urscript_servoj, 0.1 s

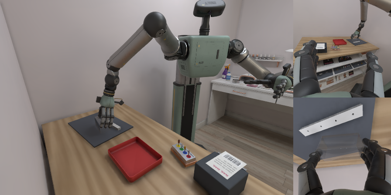R joints 116 30 112 111 43 -9 112, 236 -708 69, 11 -31 -94, 95 31 1, 105, tips 0 -64 145, 23 59 147, 0 59 147, -23 59 146. L joints 27 44 -21 112 -57 31 143, 479 49 267, 0 -100 -7, -100 -1 6, 126, tips 0 76 145, 23 -74 147, 0 -74 147, -23 -74 147. Torso joints 691. Base. Camera 988 -640 453, -92 23 -33, 25 97 -1
servoj([2.0219, 0.5290, 1.9506, 1.9376, 0.7552, -0.1625, 1.9523]) # right
rq_move(42) # right
set_thumb([0.000, -0.064, 0.145]) # right
set_index([0.023, 0.059, 0.147]) # right
set_middle([0.000, 0.059, 0.147]) # right
set_ring([-0.023, 0.059, 0.146]) # right
servoj([0.4672, 0.7722, -0.3612, 1.9570, -0.9928, 0.5364, 2.4943]) # left
rq_move(0) # left
set_thumb([0.000, 0.076, 0.145]) # left
set_index([0.023, -0.074, 0.147]) # left
set_middle([0.000, -0.074, 0.147]) # left
set_ring([-0.023, -0.074, 0.147]) # left
set_torso([0.691])
set_base([0.000, 0.000, 0.0000])

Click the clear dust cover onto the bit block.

servoj([2.0554, 0.5180, 1.9251, 1.9461, 0.7573, -0.1357, 1.9414]) # right
rq_move(71) # right
set_thumb([0.000, -0.050, 0.147]) # right
set_index([0.023, 0.050, 0.148]) # right
set_middle([0.000, 0.051, 0.148]) # right
set_ring([-0.023, 0.050, 0.148]) # right
servoj([0.4659, 0.7724, -0.3620, 1.9565, -0.9924, 0.5365, 2.4922]) # left
set_torso([0.692])
